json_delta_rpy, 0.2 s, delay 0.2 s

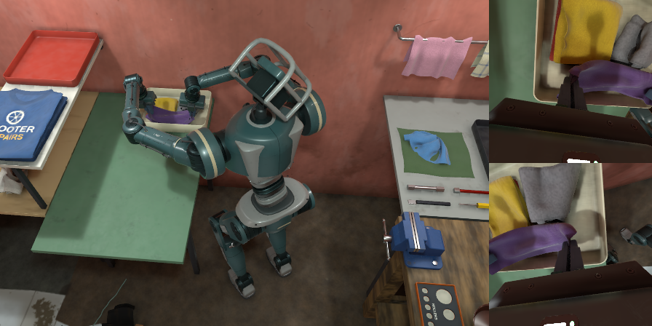R 500 89 882, 19 3 -98, -54 -83 -13, 3. L 611 256 881, 3 -19 -98, -58 -81 14, 3. Base. Camera -834 524 2274, 54 -29 -79, -48 -88 -1

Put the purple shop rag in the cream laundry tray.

{"right": {"position": {"x": -0.8, "y": -0.1, "z": -13.1}, "rotation": {"roll": -1.8, "pitch": 1.2, "yaw": -0.4}, "grip": 0.00}, "left": {"position": {"x": -0.8, "y": 0.3, "z": -12.7}, "rotation": {"roll": 1.6, "pitch": -1.4, "yaw": 0.2}, "grip": 0.01}}
